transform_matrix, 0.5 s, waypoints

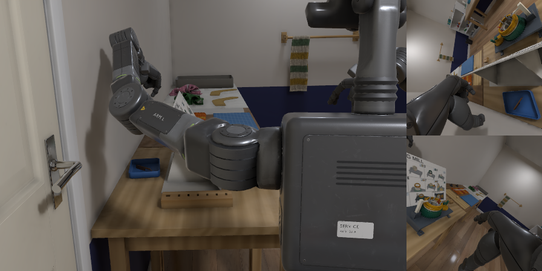R 571 -55 259, 29 21 -94, 87 36 35, 96, tips 15 -12 123, 24 106 124, 6 107 125, -10 40 66, -22 39 60. L 637 574 294, 33 36 -87, -75 66 -1, 33, tips 15 -14 125, 15 -79 126, 7 -44 74, -10 -40 66, -22 -39 60. Base. Camera -591 177 498, 95 16 -26, 16 -99 -2
right matrix: -0.411 0.866 0.285 0.571 0.908 0.362 0.209 -0.055 0.078 0.345 -0.935 0.259; gripper: 0.096; thumb: 0.015 -0.012 0.123; index: 0.024 0.106 0.124; middle: 0.006 0.107 0.125; ring: -0.010 0.040 0.066; little: -0.022 0.039 0.060
left matrix: -0.576 -0.748 0.329 0.637 -0.654 0.663 0.363 0.574 -0.490 -0.006 -0.872 0.294; gripper: 0.033; thumb: 0.015 -0.014 0.125; index: 0.015 -0.079 0.126; middle: 0.007 -0.044 0.074; ring: -0.010 -0.040 0.066; little: -0.022 -0.039 0.060
base: 0.000 0.000 0.000

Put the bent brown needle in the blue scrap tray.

right matrix: -0.411 0.866 0.286 0.571 0.908 0.362 0.210 -0.055 0.079 0.346 -0.935 0.259; ring: -0.010 0.040 0.065; little: -0.021 0.039 0.060
left matrix: -0.544 -0.773 0.327 0.633 -0.684 0.634 0.361 0.537 -0.486 -0.027 -0.873 0.372; index: 0.015 -0.080 0.126; ring: -0.010 -0.041 0.065; little: -0.021 -0.039 0.060
